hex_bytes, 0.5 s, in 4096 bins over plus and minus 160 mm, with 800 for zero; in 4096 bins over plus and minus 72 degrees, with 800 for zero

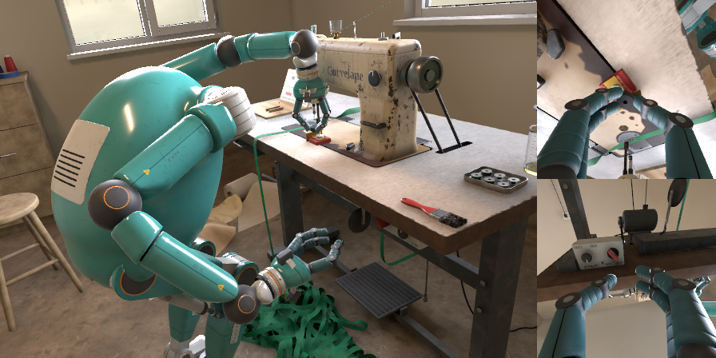R 80 481 744, 80 -14 59, -59 0 80, 26, tips 0 -22 145, 12 21 147, -12 21 147. L 95 338 1138, 5 99 14, -98 2 22, 14, tips 0 17 145, 12 -13 147, -12 -17 146. Base. Camera 1150, -4 40 92, 99 11 0

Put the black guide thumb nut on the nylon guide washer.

800800800800800800CB080080080080080080080080080082076880D7E481E803FF78008198068007ED7FE8007E3805800800800
